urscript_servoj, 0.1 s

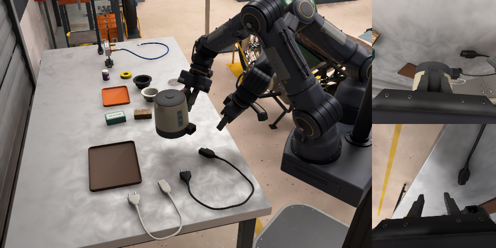R joints -46 69 37 79 -75 72 104, 346 268 937, 45 3 -89, -7 100 0, 46. L joints -11 34 -8 96 -55 72 127, 480 325 977, -4 59 -81, -100 -6 0, 20. Torso joints 513. Camera -242 1110 1661, 55 -60 -58, -74 -67 -2
servoj([-0.8098, 1.2081, 0.6419, 1.3865, -1.3013, 1.2485, 1.8071]) # right
rq_move(149) # right
servoj([-0.1949, 0.5854, -0.1356, 1.6734, -0.9646, 1.2552, 2.2181]) # left
rq_move(209) # left
set_torso([0.513])

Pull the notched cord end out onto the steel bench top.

servoj([-0.7147, 1.0898, 0.6469, 1.5894, -1.3086, 1.2061, 1.8541]) # right
servoj([-0.1469, 0.5929, -0.1545, 1.6372, -0.9965, 1.2276, 2.1522]) # left
rq_move(255) # left
